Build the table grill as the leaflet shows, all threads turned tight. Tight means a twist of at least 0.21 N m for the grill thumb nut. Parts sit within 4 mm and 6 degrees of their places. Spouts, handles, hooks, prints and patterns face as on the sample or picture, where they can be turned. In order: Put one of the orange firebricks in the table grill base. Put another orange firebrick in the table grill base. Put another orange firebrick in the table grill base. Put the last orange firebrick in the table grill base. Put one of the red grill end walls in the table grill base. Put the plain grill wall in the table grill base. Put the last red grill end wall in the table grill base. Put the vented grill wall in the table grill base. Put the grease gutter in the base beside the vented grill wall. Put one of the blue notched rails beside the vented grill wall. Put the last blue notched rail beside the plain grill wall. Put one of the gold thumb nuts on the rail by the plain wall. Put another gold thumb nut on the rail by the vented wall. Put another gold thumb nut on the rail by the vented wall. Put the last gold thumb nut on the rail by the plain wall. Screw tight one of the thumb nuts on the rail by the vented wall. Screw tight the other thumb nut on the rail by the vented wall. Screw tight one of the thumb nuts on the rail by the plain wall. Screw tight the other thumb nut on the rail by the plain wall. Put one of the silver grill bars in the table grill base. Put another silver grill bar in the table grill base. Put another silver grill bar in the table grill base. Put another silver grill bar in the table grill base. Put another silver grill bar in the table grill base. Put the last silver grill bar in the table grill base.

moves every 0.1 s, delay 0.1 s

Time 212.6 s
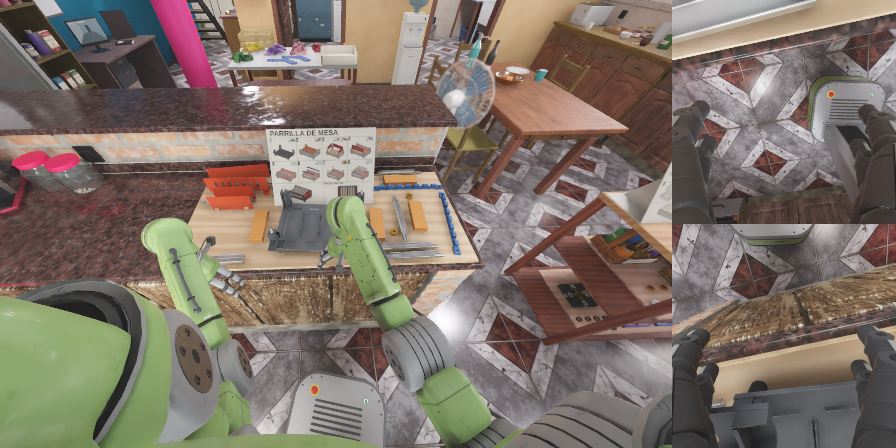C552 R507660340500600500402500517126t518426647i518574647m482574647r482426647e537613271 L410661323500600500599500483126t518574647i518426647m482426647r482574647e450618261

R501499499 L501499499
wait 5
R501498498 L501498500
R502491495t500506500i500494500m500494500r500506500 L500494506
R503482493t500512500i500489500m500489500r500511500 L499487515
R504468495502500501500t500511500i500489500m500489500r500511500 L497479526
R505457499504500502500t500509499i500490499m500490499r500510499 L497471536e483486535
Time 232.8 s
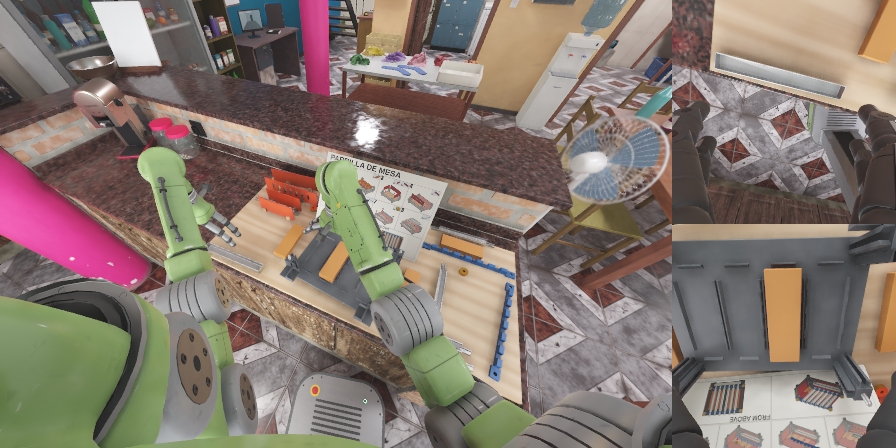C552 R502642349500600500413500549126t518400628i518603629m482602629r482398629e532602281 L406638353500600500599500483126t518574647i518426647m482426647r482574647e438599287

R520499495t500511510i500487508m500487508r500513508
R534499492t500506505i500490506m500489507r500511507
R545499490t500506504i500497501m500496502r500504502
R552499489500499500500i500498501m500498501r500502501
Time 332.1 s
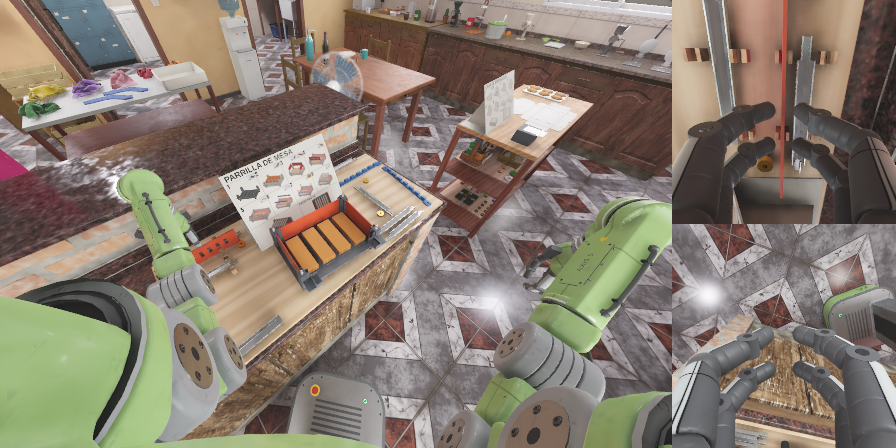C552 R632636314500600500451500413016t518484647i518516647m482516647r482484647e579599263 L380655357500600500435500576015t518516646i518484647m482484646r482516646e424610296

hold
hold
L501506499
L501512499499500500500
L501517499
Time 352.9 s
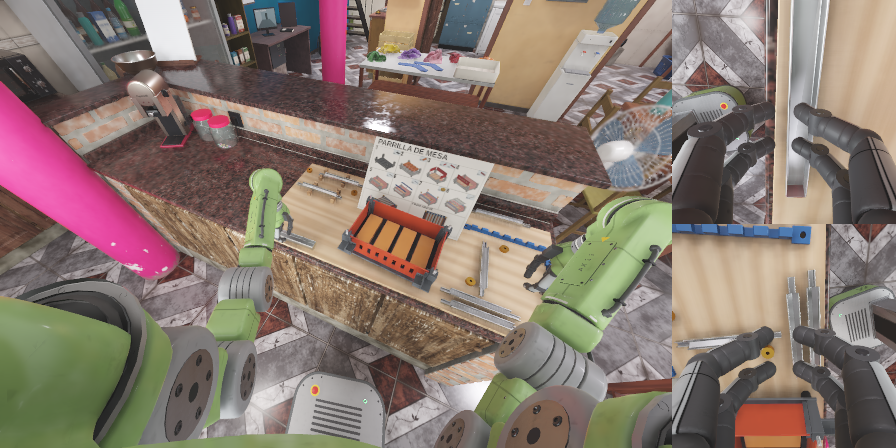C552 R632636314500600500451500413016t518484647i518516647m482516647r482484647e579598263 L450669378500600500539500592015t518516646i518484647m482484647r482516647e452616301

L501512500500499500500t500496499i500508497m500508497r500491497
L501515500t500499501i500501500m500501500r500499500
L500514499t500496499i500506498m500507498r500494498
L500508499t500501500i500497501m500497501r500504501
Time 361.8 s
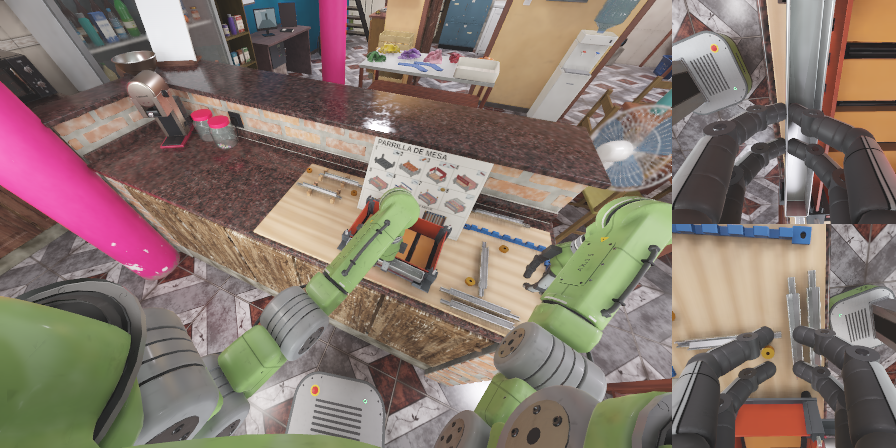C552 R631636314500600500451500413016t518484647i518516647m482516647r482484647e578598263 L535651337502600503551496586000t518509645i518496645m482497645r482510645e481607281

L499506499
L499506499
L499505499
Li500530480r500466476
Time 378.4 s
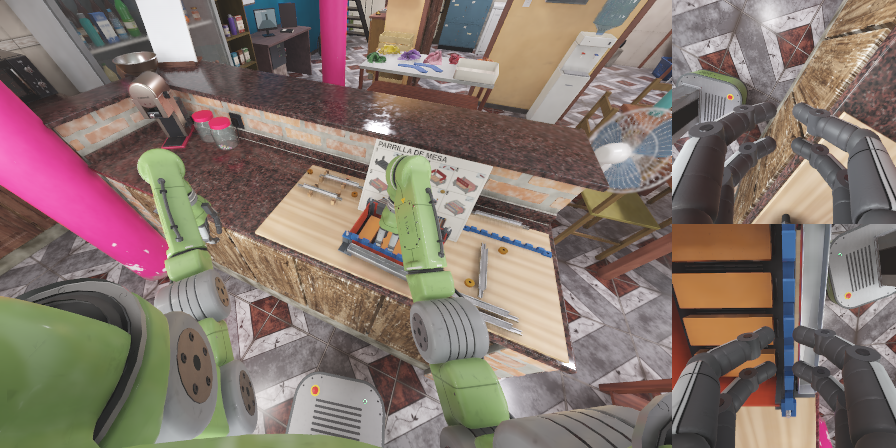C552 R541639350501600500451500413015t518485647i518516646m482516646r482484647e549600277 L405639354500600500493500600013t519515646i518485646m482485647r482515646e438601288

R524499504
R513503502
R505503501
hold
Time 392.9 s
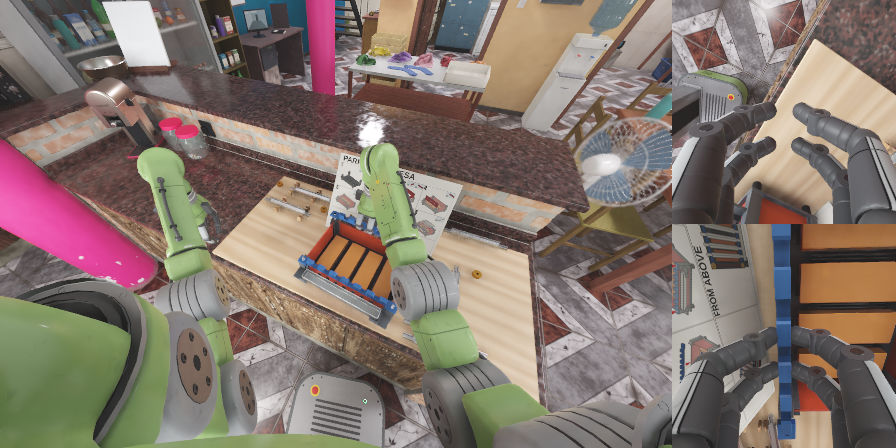C552 R528644367501600500450500413005t518490646i518511646m482511645r482490646e541599293 L405638354500600500493500600013t519515646i518485646m482485647r482515646e437600288

hold
hold
R501498498500501500500
hold
hold
Ri500463475r500536477
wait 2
R501500498
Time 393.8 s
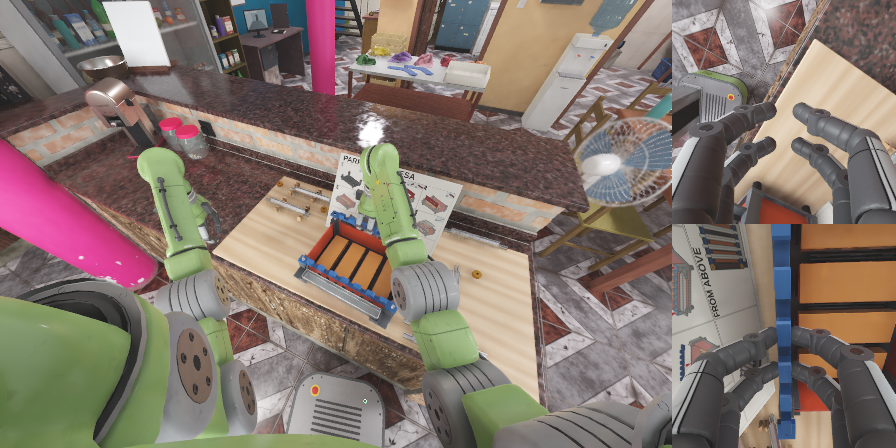C552 R528644367500600500449500414005t518490646i518511646m482511645r482490646e541599293 L405638354500600500493500600013t519515646i518485646m482485647r482515646e437600288

R501503498
R501506498
R501506499
R501507498
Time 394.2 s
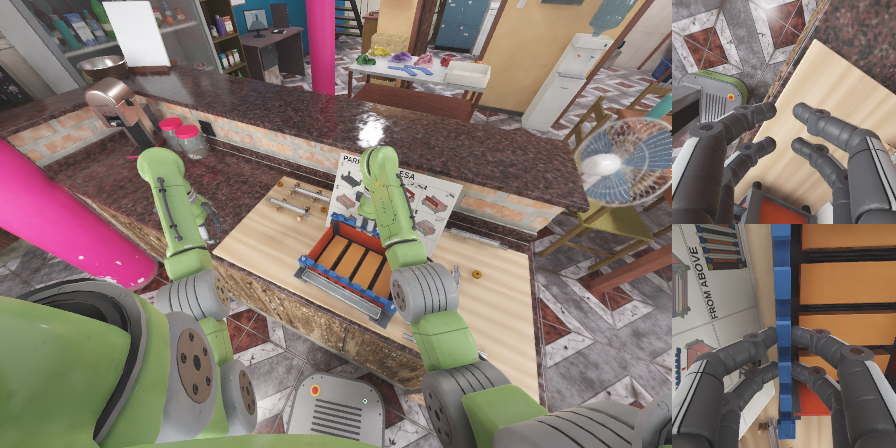C552 R528646367501600500449500414005t518490646i518511646m482511645r482490646e541600293 L405638354500600500493500600013t519515646i518485646m482485647r482515646e437600288

R501507498
hold
hold
hold
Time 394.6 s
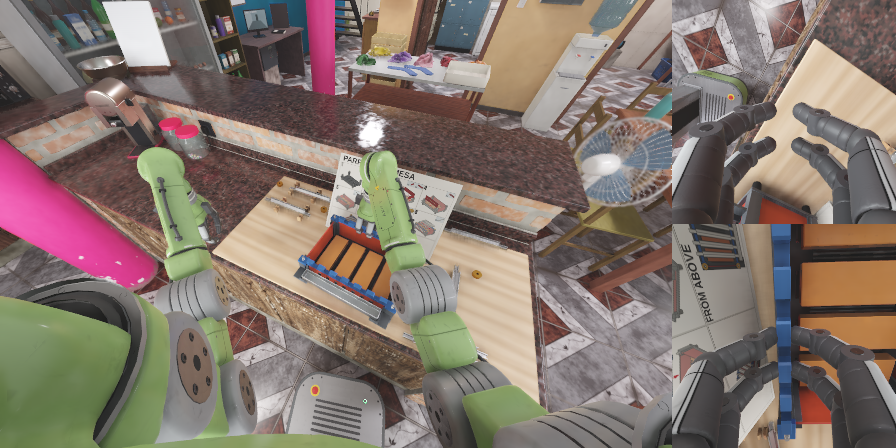C552 R528649367501600500449500414005t518490646i518511646m482511645r482490646e542602292 L405638354500600500493500600013t519515646i518485646m482485647r482515646e437600288

R501500498t500513494i500479490m500480491r500520491
Rt500501500i500499500m500499500r500501500
Rt500499500i500501500m500501500r500499500
Rt500499500i500501500m500501500r500499500
Rt500499499i500501499m500501499r500499499
Rt500499499i500501499m500501499r500499499
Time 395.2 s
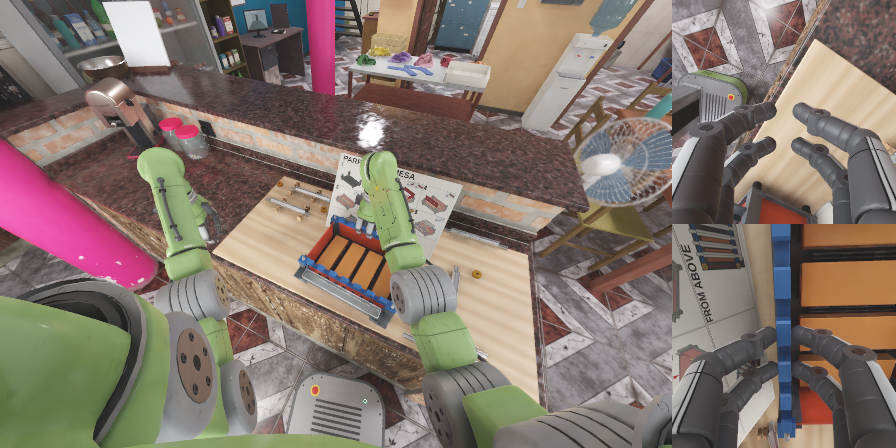C552 R528649367501600500449500414011t518487646i518514646m482514646r482487647e542602292 L405638354500600500493500600013t519515646i518485646m482485647r482515646e437600288

Rt500499499i500501499r500499499
Rt500499500i500501500
R500495499r500498500
R500487499t500499501m500501501
R503480498t500498501i500501501
R508477496500501500500m500501501r500499501
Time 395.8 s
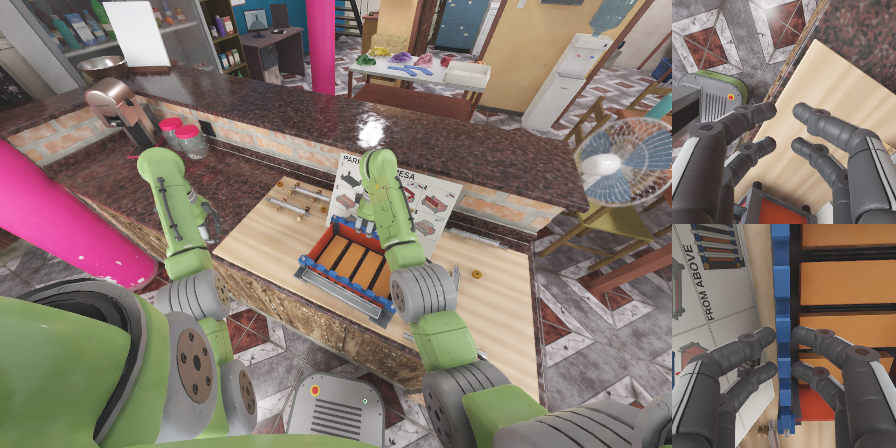C552 R528647367501600500449500414013t518485646i518515646m482515646r482485646e541601293 L405638354500600500493500600013t519515646i518485646m482485647r482515646e437600288

R520480493500502500500m500501500
R536485488500504500500i500501500m500501500
R549491484500506500500
R555495483500507500500
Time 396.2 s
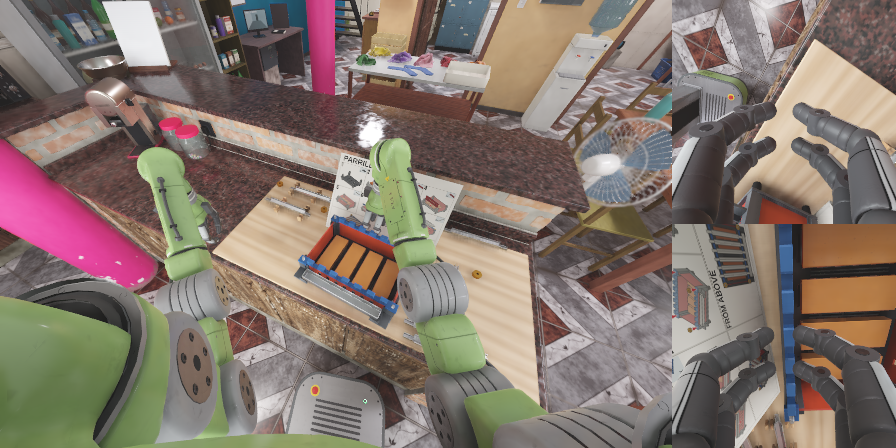C552 R536639365501600500447501415016t518484647i518516647m482516646r482484647e545597290 L405638354500600500493500600013t519515646i518485646m482485647r482515646e438600288

R557500483499507500500
R556506483499507500500
R555510483500507500500
R555514484500507499500
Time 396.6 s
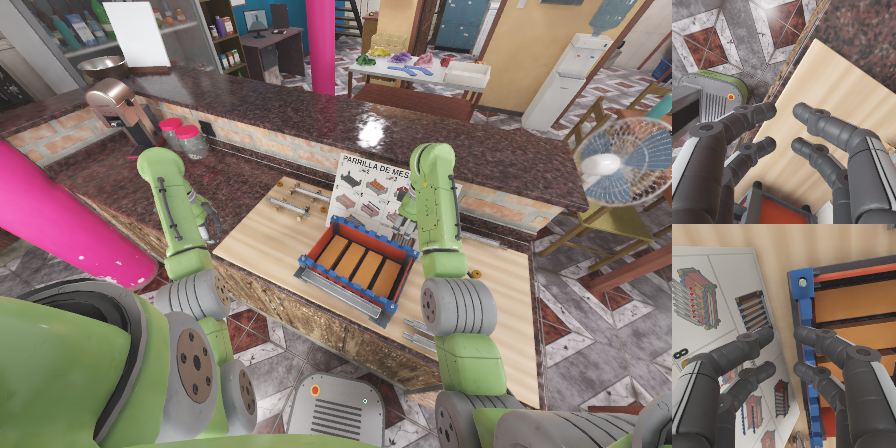C552 R556638359500600500439500420016t518484647i518517647m482516646r482484647e554598285 L405638354500600500493500600013t519515646i518485646m482485647r482515646e437600288

R554517485500507499500
R553520485500507500500
R552523485500507500500
R551525486500507500500e519509494
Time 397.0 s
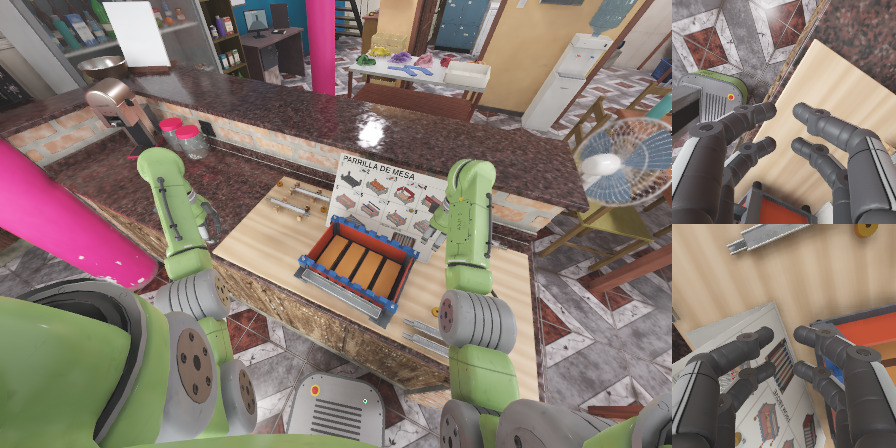C552 R581646353500600500431500428016t518484647i518517647m482516646r482484647e563604280 L405638354500600500493500600013t519515646i518485646m482485647r482515646e437600288

R550526486500507499500e519509497 Le500499501
R550526487500507499500
R550527487500506499500
R549527487500506500500
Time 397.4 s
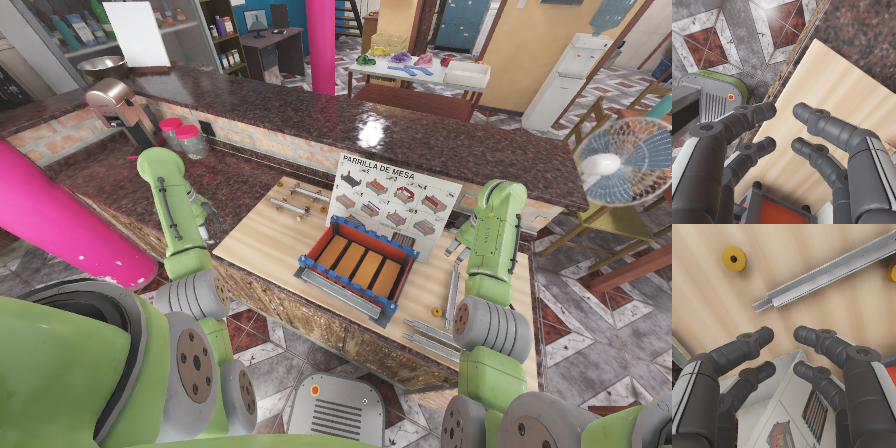C552 R602657347500600500424500435017t518484647i518517647m482516646r482484647e571608278 L405638354500600500493500600013t519515646i518485646m482485647r482515646e437600288

R545527488501506500500
R539524489501505499500
R528517492501503499500
R515510495
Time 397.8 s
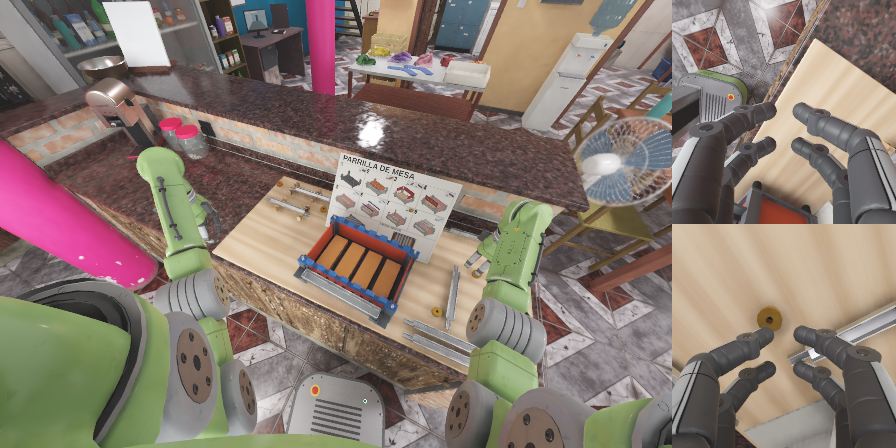C552 R621668342499600500419499442017t518484647i518517647m482516646r482484647e579611278 L404638354500600500493500600013t519515646i518485646m482485647r482515646e437600288

R506504497
R501501499500500499500
hold
R499499499
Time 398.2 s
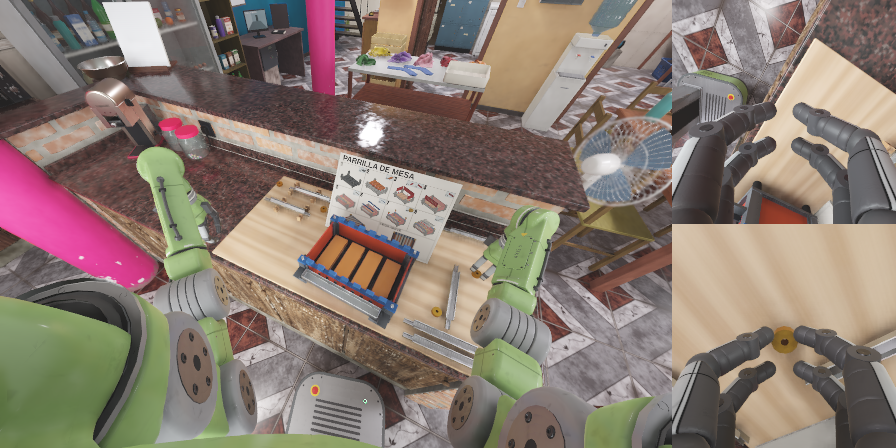C552 R625671341500600500418500443017t518484647i518517647m482516646r482484647e581612278 L404638354500600500493500600013t519515646i518485646m482485647r482515646e437600288

hold
Rt500497500i500502500m500503500r500497500
hold
Ri500502500
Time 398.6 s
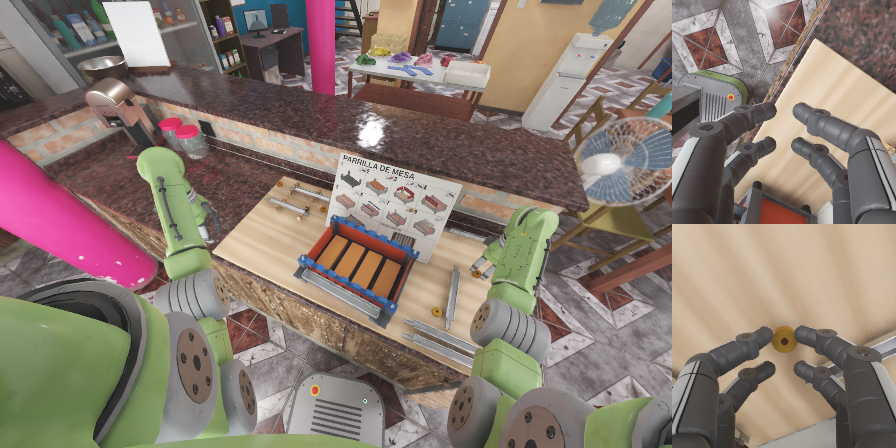C552 R625671341500600500418500443019t518482647i518517647m482518646r482483647e581612278 L404638354500600500493500600013t519515646i518485646m482485647r482515646e437600288

hold
R499503499
R498510499
R498515499
R500516499
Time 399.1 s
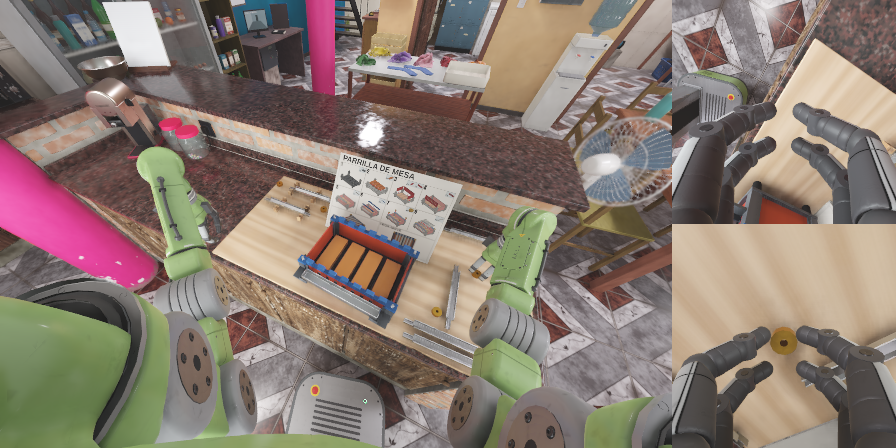C552 R625673341500600500418500443022t518481647i518519647m482519646r482481647e581613278 L405638354500600500493500600013t519515646i518485646m482485647r482515646e437600288

R500513499
hold
hold
R500499499
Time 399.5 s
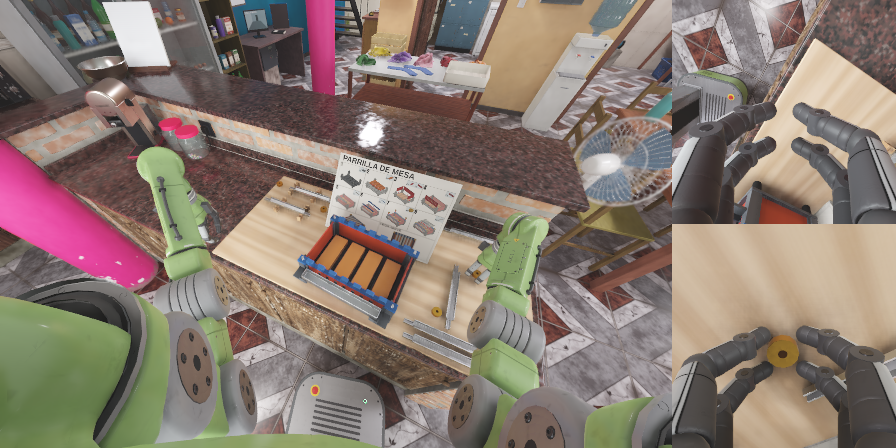C552 R625678341500600500418500443022t518481647i518519647m482519646r482481647e581615278 L404638354500600500493500600013t519515646i518485646m482485647r482515646e437600288

hold
Rt500505500i500495500m500496500r500506500
hold
Rt500505500i500495500m500496500r500506500
Rt500505500i500495500m500495500r500506499
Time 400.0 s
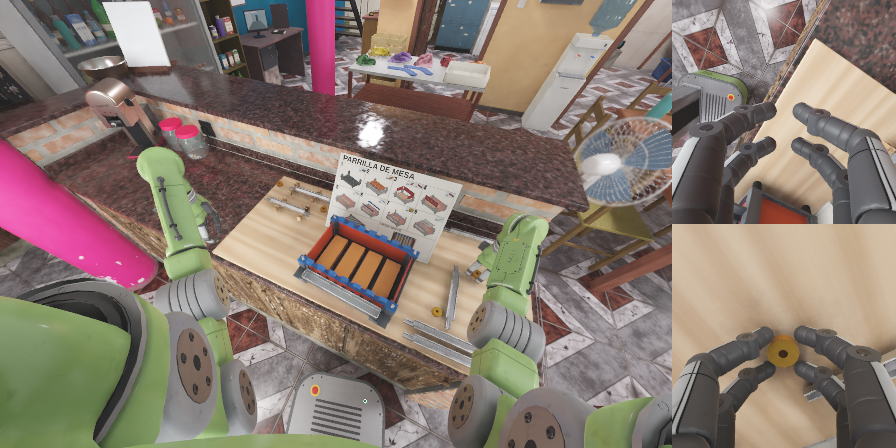C552 R625678342500600500418500443015t518485647i518516647m482517646r482485647e581615278 L405638354500600500493500600013t519515646i518485646m482485647r482515646e437600288

Rt500505500i500495500r500506499
Rt500505500i500495500m500495500r500506500
Rt500505500i500494500m500495500r500505500
Rt500505500i500494499m500495500r500506500
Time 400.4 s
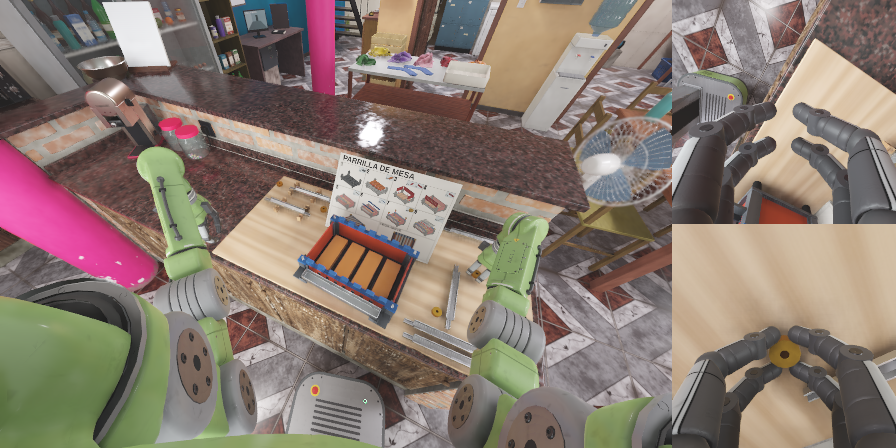C552 R625678342500600500418500443005t518490647i518511647m482512647r482490647e581615278 L404638354500600500493500600013t519515646i518485646m482485647r482515646e437600288

Rt500505500i500493499m500495500
Rm500494499
Rt500505498i500492497m500494498r500507497
Rt500507496i500489495m500490496r500511495
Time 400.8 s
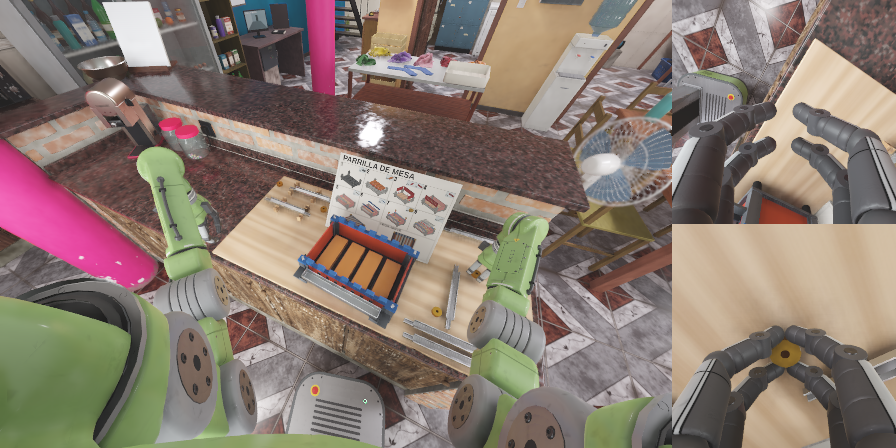C552 R625678342500600500418500443000t519493648i518509648m482510648r482492648e581615278 L405638354500600500493500600013t519515646i518485646m482485647r482515646e437600288

Rt500508496i500488495m500490496r500512495
Rt499509496i500486494m500488495r500513494
hold
hold
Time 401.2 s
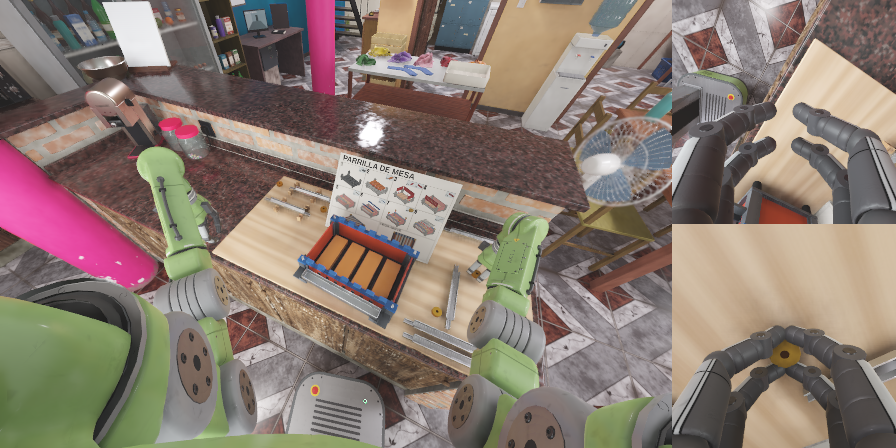C552 R625678342500600500418500443000t519495647i518508647m482507647r482495647e581615278 L404638354500600500493500600013t519515646i518485646m482485647r482515646e437600288

hold
hold
R499499499
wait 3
R500491499
R498482499500501500500
